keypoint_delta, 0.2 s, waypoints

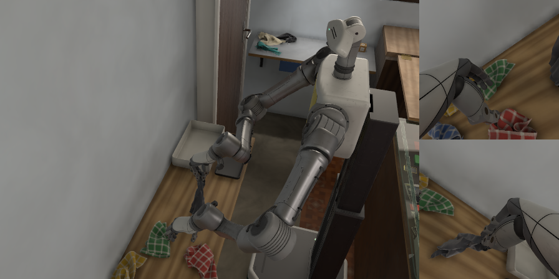R -30 1156 1076, 0 100 0, -96 0 29, 0, tips 17 40 135, 25 53 135, 6 52 136, -11 51 132. L -88 1270 865, 1 100 5, 96 0 -28, 57, tips 13 -14 134, 25 -88 135, 6 -88 136, -11 -88 131. Base. Camera 1371, 1 66 75, 100 -1 0

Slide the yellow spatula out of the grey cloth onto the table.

R499491496504500498495500500t503525491i497488495m499492496r500500500 L500507484511497523502497526t500500500i500500500m500500500r500500500 B500500500
